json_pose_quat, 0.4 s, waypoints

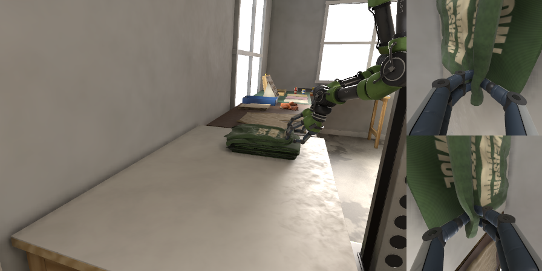R 360 -168 96, 79 3 -62, 62 2 79, 2, tips 0 -14 144, 12 5 147, -12 4 148. L 354 33 96, 79 3 -62, -61 -2 -79, 3, tips 0 15 144, 12 -6 147, -12 -4 146. Base. Camera 318 1274 431, 34 -90 -27, -94 -35 2
{"right": {"position": [0.360, -0.168, 0.096], "rotation": [0.305, 0.625, 0.646, 0.314], "gripper": 0.002, "thumb": [0.000, -0.014, 0.144], "index": [0.012, 0.005, 0.147], "middle": [-0.012, 0.004, 0.148]}, "left": {"position": [0.354, 0.033, 0.096], "rotation": [0.316, -0.646, 0.625, -0.304], "gripper": 0.003, "thumb": [0.000, 0.015, 0.144], "index": [0.012, -0.006, 0.147], "middle": [-0.012, -0.004, 0.146]}, "base": [0.000, 0.000, 0.000]}

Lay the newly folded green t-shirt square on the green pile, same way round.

{"right": {"position": [0.346, -0.168, 0.091], "rotation": [0.304, 0.625, 0.647, 0.314], "gripper": 0.000, "thumb": [0.000, 0.018, 0.125], "index": [0.012, -0.021, 0.131], "middle": [-0.012, -0.024, 0.130]}, "left": {"position": [0.339, 0.032, 0.090], "rotation": [0.315, -0.646, 0.625, -0.304], "gripper": 0.000, "thumb": [0.000, -0.016, 0.126], "index": [0.012, 0.020, 0.131], "middle": [-0.012, 0.021, 0.131]}}
